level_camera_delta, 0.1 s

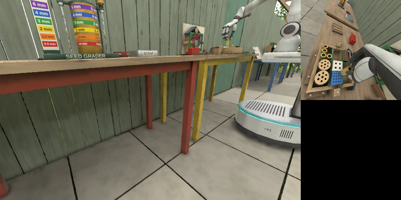R 868 -162 1539, 0 100 2, -98 0 -19, 18, tips 22 47 176, 34 86 178, 9 87 178, -14 60 80, -31 59 72. Base. Camera 807, -1 33 94, 100 2 0

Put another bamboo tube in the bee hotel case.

R477501448498482500485t503528490i498487496m499487494r500500500l501500501 B500500500
